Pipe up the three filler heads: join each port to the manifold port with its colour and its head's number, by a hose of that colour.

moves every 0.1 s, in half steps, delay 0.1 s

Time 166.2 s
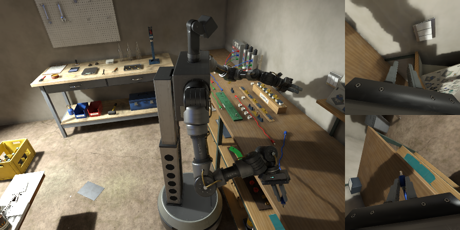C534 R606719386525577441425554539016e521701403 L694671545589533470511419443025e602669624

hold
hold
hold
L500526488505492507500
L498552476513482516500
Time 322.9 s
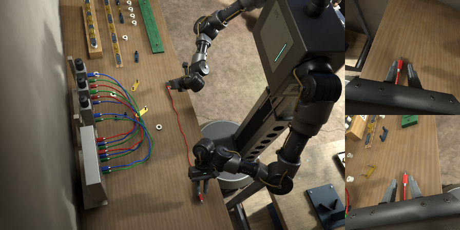C560 R528806472455575548586521547031e569753521 L563806328507576436403490477025e630758333

R486540514510502484500 L504540486504496480500
R488554514510502484500 L504552486504496480500
R490548506506500490500 L502546492
R496530500502500496500 L500528498502500496500
hold
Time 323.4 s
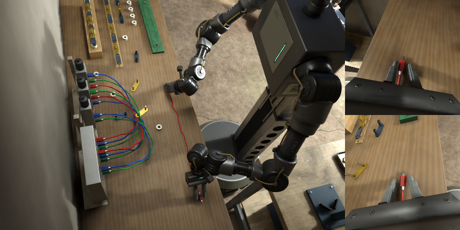C560 R526815474462576553587510548031e572756517 L563815326516576437403500475025e627760336

hold
hold
R500500500 L500502502500500500475
hold
hold
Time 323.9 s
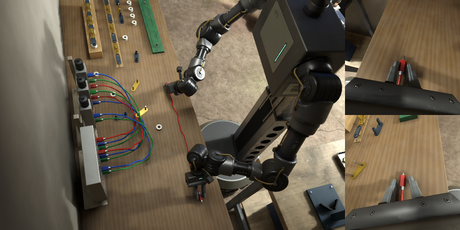C560 R526815474462576553587510547031e573756516 L563815326517576437403501475017e626760337

hold
R500500500500500500469
hold
hold
hold
hold
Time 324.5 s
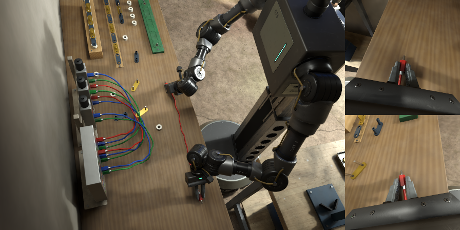C560 R526815474462576553587510547017e573756516 L563815326517576437403500475016e626760337

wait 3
R502472500498500504500 L500472502500500504500
R502442500496500506500 L498442502500502508500
R498412500494498510500 L492412504498504514500
R494406502492498512500e473476532 L486406508496506516500
R474406504492494518500e469470537 L466406515496512520500
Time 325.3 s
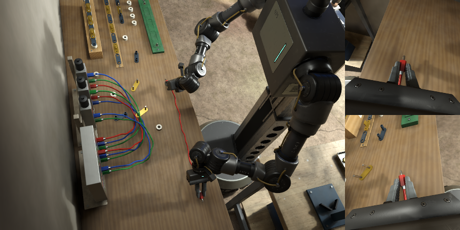C560 R526806474459576551587514548016e570754520 L563807326512577437403496476016e629759335

R456414507492492520500e465466537 L444414523496518522500
R438426511492488522500 L427426529496524526500
R432438513490486520500 L419436533499528528500
R426446513490484522500 L415444536499532528500e464484487
R426450513492484522500 L415448540499534528500
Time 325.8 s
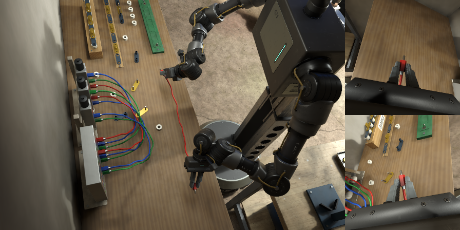C560 R516787476444572542579531552016e562746529 L550788332488575435403477491016e624756331

R428452513492484522500 L415452540498534526500
R430454513490484520500 L413454540500534526500
R430454515490482520500 L413456542500534524500
R432454515490482520500 L415454546500536524500
R436452515492482518500 L417450549500536522500
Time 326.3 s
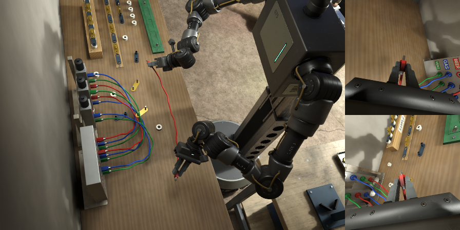C560 R499776479428563529566547559016e556737538 L530777341456569442411458517016e614750327

R442450515490482518500 L417448551500538520500
R446448515490480516500 L419448551500538518500
R450446515490480516500 L419446553500540518500
R454446515490480514500 L423446557502540516500
R458444515490480514500 L425444559502540514500e442430475
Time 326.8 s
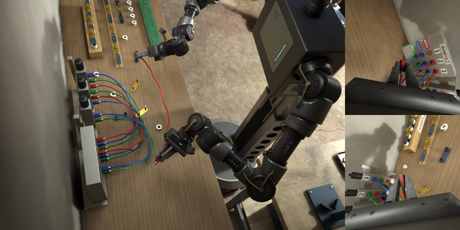C560 R486765483417554513549560564016e554728549 L511765353431560459428445541016e601739321

R462446517492480512500 L429446559502540512500e448434483
R468446517492480512500 L431444559500542510500e452440487
R470446517492480510500 L433446561500542508500e460456495
R470444515490480510500 L431444563500542510500e462464503
R470444515490480510500 L433444561502540510500e464468507
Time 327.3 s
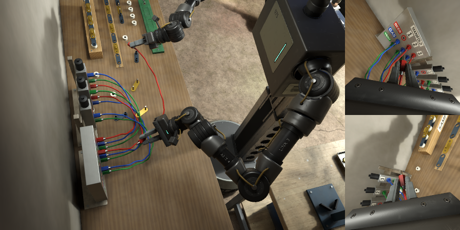C560 R477752486411546496532568566016e557724559 L494752367417553484450439561016e589725317

R472448514490480510500 L437446559502540508500
R478458510492484508500 L449454549500532506500
R486470508496488504500 L465468535500524506500
R494484504498494502500 L482482518500512504500
R498492502
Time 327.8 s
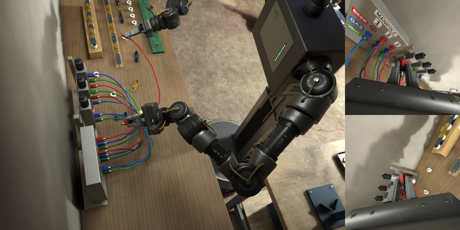C560 R471742489410539481518574565016e560720566 L481742379413548508472436572016e581720320

hold
hold
hold
B502500505
B508500519
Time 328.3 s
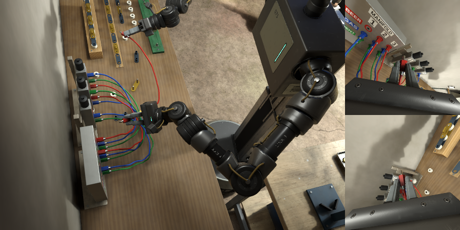C560 R471741489410539480517574565016e561720567 L480741380412547510474436572016e581719320

R498500498 L500500498 B516501539
R496502492 L498504494 B522501557
L494506488 B524502564
R496502490 B522502560
B517501546
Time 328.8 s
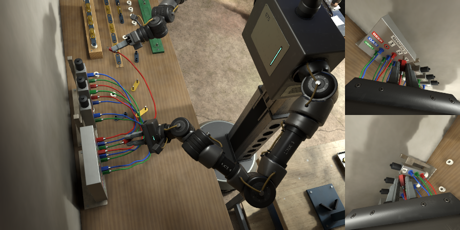C560 R457741461414539467508574567016e539720553 L483741354412547498464436568016e590719311

L508494506 B508501524
R508494512
R506496516 L504494514
R502498510
hold
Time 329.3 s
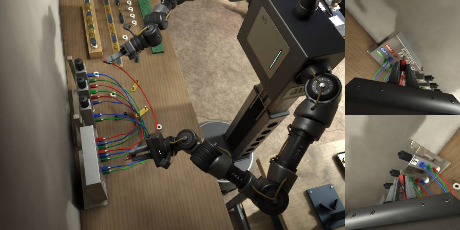C560 R455740450416538462504574567016e526720543 L487740344412547492460436565016e598720306

hold
hold
hold
hold
hold
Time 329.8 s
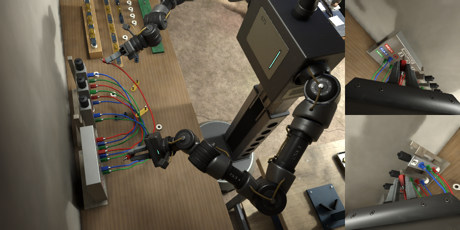C560 R455741449416539462504574567016e527720544 L486741344412547492460436565016e597720306

hold
hold
R503500468506492502500 L492502496498506500500 B500500500
R511502436510486502500 L484502494494514500500
R516502400516478504500e471502431 L476502490490522500500
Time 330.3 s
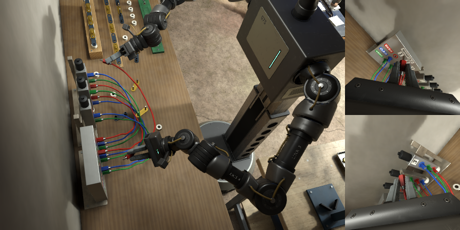C560 R455741447417539460502573568016e526720543 L485741344412547494461436567016e597720306

R516506384518472502500e467496419 L470506487490526498500
R514516378522468500500e466490413 L466516485490528496500
R510528386524466496500e470488413 L464528489490530490500
R502546410524468490500e475486420 L468546495492530484500
R495560438524470484500e479484432 L470558501496528478500
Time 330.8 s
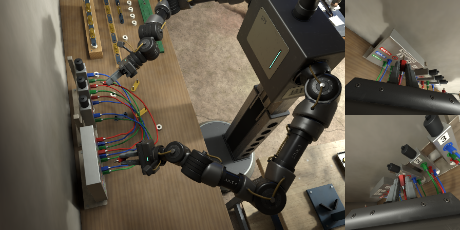C560 R458744421427546449485561578016e519719525 L478745341414550508475444579016e595716306

R487574464524474480500e485486442 L472574507498524476500
R484580474522478478500e489488444 L472580508498520474500
R486578476516484482500e495498446 L474578514498514480500
R488570472510490488500e499504448 L476572518498508486500
R491560470 L478560522500504494500
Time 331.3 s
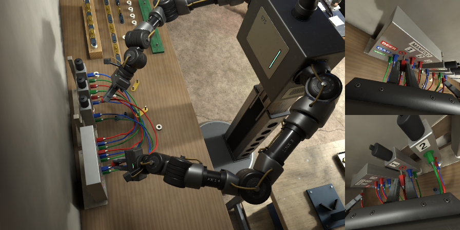C560 R455762412445564446478551583016e516717510 L471762343427565521479449584016e584714313

R493548472502498498500 L482550522
R498530482 L488530514
L494512508
hold
hold
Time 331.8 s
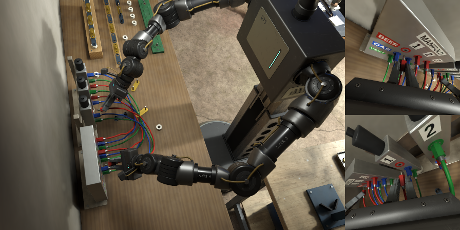C560 R453770407447566447478550584016e517719502 L468770347428566522479450584016e579717319

hold
R500500500
hold
hold
hold
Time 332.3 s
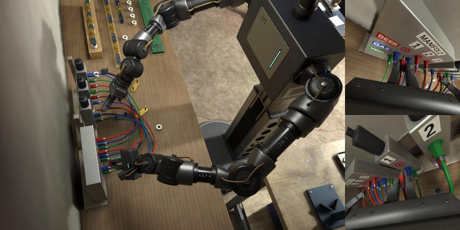C560 R453770407447566447478550584016e517719502 L468770347428566522479450584016e579717319

hold
hold
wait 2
R490498496 L490498496
R480496494 L480498492498500498500
R476496494 L476498492
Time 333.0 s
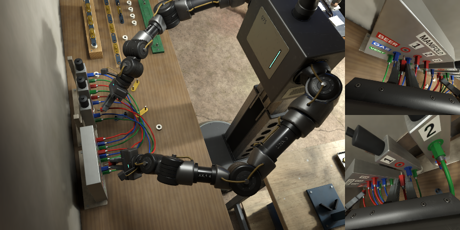C560 R453770407447566447478550584016e517719502 L468770346428566522479450584016e579717319

R480498496 L482498494
R486500498500502500500 L488500496
R488498496 L490498498
R486500496 L486500498
R482500496500500502500 L482500494
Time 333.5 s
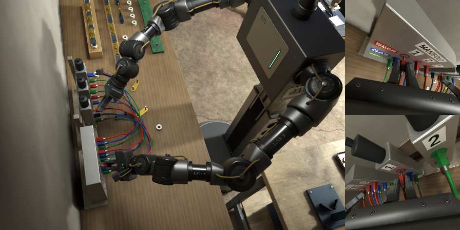C560 R448770406447566447479550584016e516718498 L463770345429567521479451584016e574715323

R484502496 L484502494
L486502496500498502500
hold
hold
R492500498
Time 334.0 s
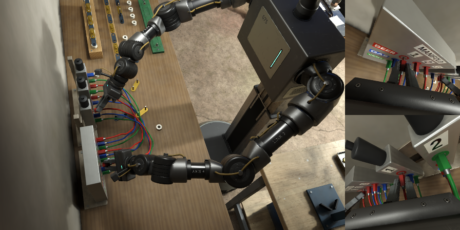C560 R447770406447566447478550584016e516717496 L462770345429567521479451584016e573715324

R488502498 L486504494
R478504496500502502500 L478504492500498502500
R468506497500504502500 L470506491
R460508495 L462508487500496504500
R452508493498506504500 L454510485
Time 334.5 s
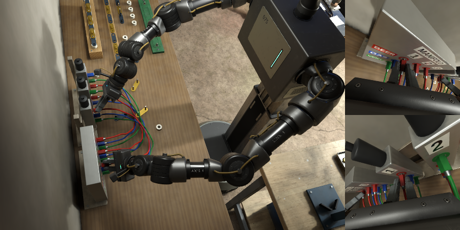C560 R446770406447566447478550584016e516717495 L461770345429567522479450584016e571714326

R444510493 L446512483498494504500
R448512493 L446512481498492504500
R448512495498506506500 L452512483
R456510495498506506500 L460510485500494504500
R472506497498504504500 L474506490500496504500
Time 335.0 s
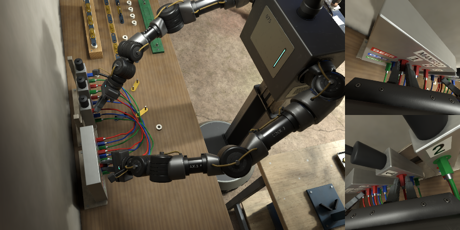C560 R445770405447566447478550584016e517716490 L460770345429567522479450584016e567713331

R486504496500502502500e496498522 L488504494500498502500
R500500498500500500500 L502500498500498500500
R506498500 L506500502
L506500502500500500500
hold
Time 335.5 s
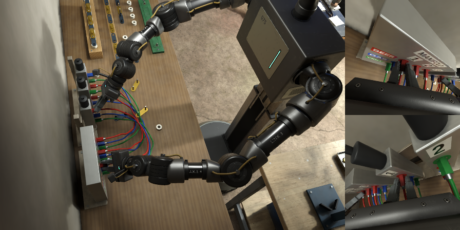C560 R445769405447566447478550584016e516716496 L460770345429567521479450584016e572715325

hold
R504498500500500500510 L506500502500500500510
R506498500500500500509 L506500502500500500509
R506498500 L506500502
hold
